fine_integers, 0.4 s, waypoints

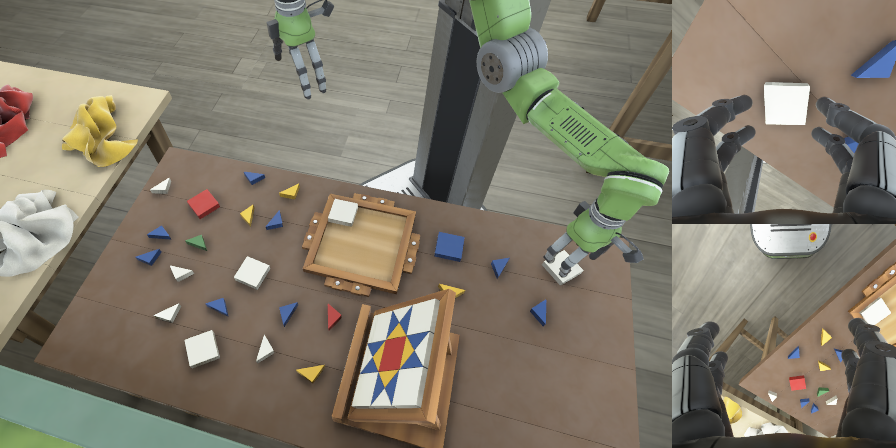R 386 -45 239, 0 0 -100, 0 100 0, 126, tips 18 -74 147, 18 74 147, -18 74 147, -18 -74 147. L 83 564 57, 0 0 -100, 100 -2 0, 64, tips 18 40 146, 18 -40 146, -18 -40 146, -18 40 146. Base. Camera 698 744 914, -23 -49 -84, -87 49 -4
38606,-4479,23897,-2,-31403,15,12610,1842,-7382,14668,1842,7363,14674,-1842,7363,14674,-1842,-7363,14674,8300,56421,5698,22368,22017,37,6384,1842,3983,14627,1843,-4000,14628,-1842,-3989,14635,-1842,3992,14635,0,0,0

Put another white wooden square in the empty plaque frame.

38592,-4458,23902,-2,-31410,1,12610,1842,-7381,14668,1842,7362,14675,-1842,7362,14675,-1842,-7362,14674,8545,56184,1882,22366,22018,39,6410,1842,3999,14627,1842,-4065,14631,-1842,-4053,14638,-1842,3991,14639,0,1,0
